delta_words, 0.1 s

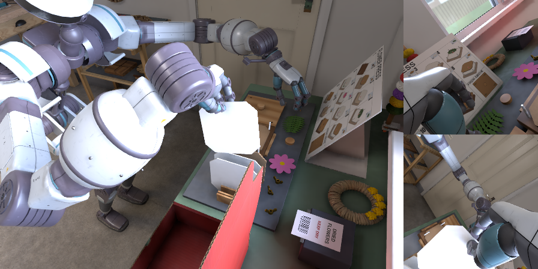R 23 407 528, 37 92 16, 11 -21 97, 0, tips 26 71 144, 30 85 156, 6 83 155. L 289 635 849, 17 97 -20, -61 26 75, 46, tips 22 -25 153, 30 -91 155, 6 -91 155. Base. Camera 740, -5 67 74, 100 7 0

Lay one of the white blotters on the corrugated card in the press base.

R left 3 away 49 tipnear 11 ccw 10 tipright 4t501509495i500491498m500495499 L right 0 open 1t500500500i500500500m500499500 B500500500
